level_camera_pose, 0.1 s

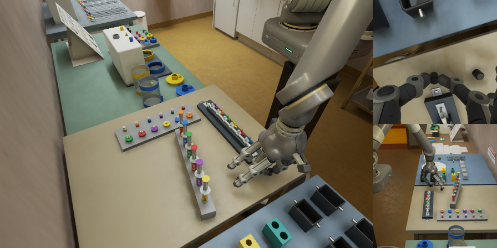R 233 556 360, 0 100 0, -99 0 -14, 11, tips 0 -19 174, 30 112 167, 0 15 176, -30 112 167. Base. Camera 599, -3 70 71, 100 4 0
R558639340500600500401500486011t500500500i500500500m500500500r500500500 B500500500

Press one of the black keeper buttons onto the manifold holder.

R557632343500600500402500482000t500525488i500492505m500464480r500492505
